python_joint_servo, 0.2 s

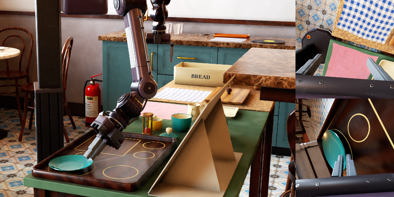R joints 33 69 -121 61 -51 -4 -20, -26 -658 29, -68 -33 -66, 59 30 -75, 7. L joints 92 30 -115 109 -66 -6 55, 401 105 203, 0 0 -100, 93 -37 0, 110. Torso joints 902. Base. Camera -215 -2091 557, 24 94 -23, 97 -25 1
right.servo_j([0.583, 1.206, -2.108, 1.069, -0.882, -0.074, -0.347])
right.gripper.move(0.007)
left.servo_j([1.606, 0.529, -2.013, 1.898, -1.155, -0.103, 0.966])
left.gripper.move(0.110)
torso.move(0.902)
base.move(0.000, 0.000, 0.000)

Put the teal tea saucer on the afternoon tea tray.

right.servo_j([0.584, 1.221, -2.106, 1.081, -0.863, -0.080, -0.349])
right.gripper.move(0.020)
